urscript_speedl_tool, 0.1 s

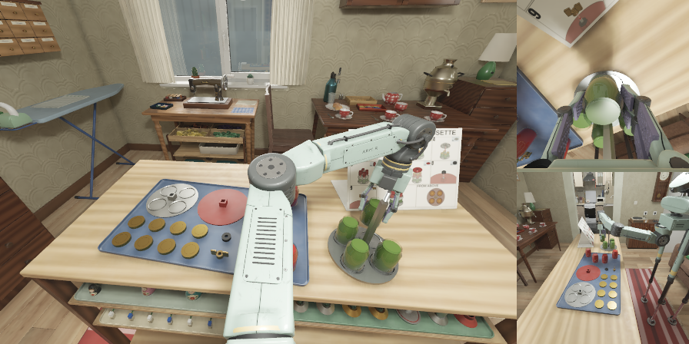R 350 443 443, -6 100 -6, 80 1 -60, 56. Base. Camera 560, 0 57 82, 100 0 0

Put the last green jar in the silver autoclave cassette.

speedl(in_tool([-0.048, 0.062, 0.071, 0.02, 0.00, 0.08]), a=5)
rq_move(155)
set_base([0.000, 0.000, 0.00])
